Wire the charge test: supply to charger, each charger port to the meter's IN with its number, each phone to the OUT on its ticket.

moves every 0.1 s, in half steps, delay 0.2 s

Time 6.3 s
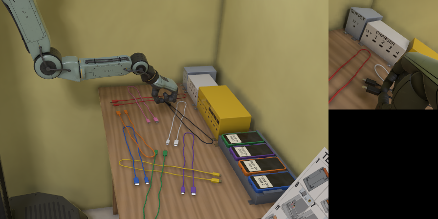C530 R509702617502599512594494534000t522546629i525564631m508552586r486548577e398643574

hold
R501498502
R501496502
R501484506501506502500
R503468514500514504500
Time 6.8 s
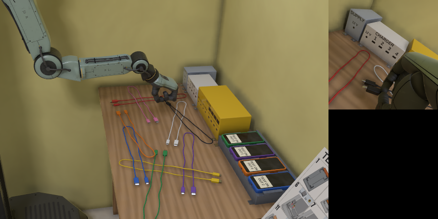C530 R509701617502599512594494534000t522546629i525564631m508552586r487548576e398643574

R506450524500522509500
R506434533501528511500
R506418537502534512500
R508408541504540516500
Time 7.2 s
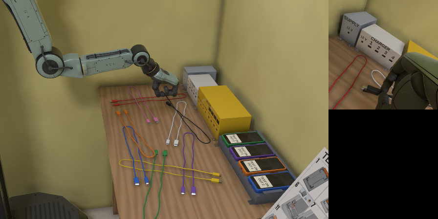C530 R510694620500599513597497524000t522545629i525564631m508552586r487548576e399642576

R510406545504542516500
R510406545504542516500
R509406543506540515500
R509408543507538514500
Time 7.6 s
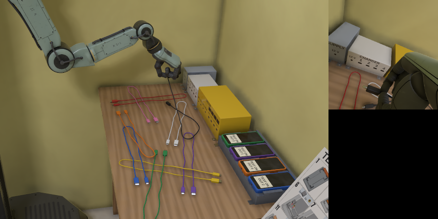C530 R511675629494598517600507495000t522545629i525564631m508552586r487548576e408639583

R507418539507534512500
R504430534506530511500
R503442528506526508500
R505452522505520506500
